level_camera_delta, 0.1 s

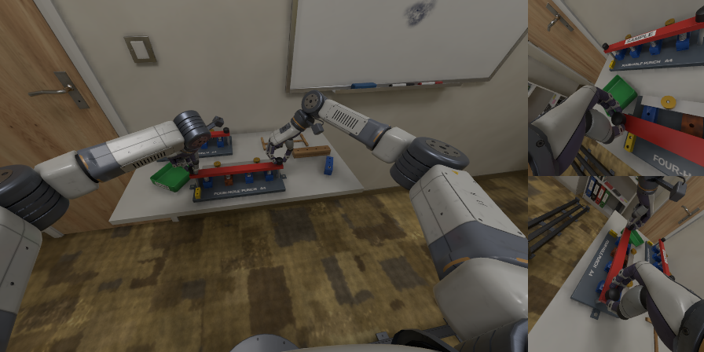R 58 421 534, 0 100 0, -100 0 -7, 19, tips 16 29 124, 24 64 125, 6 63 125, -10 43 56, -22 42 51. L -254 423 482, 0 100 1, 81 0 -58, 19, tips 14 -30 124, 23 -64 125, 6 -63 125, -10 -43 56, -22 -42 51. Base. Head -9 44. Camera 517, 0 69 72, 100 0 0

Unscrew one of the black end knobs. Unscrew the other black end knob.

R499500500500448500485t499516495i499491497m500493497r500500500l500500500 L499499500499448500485t504482494i499509497m500508497r500500500l500500500 B500500500
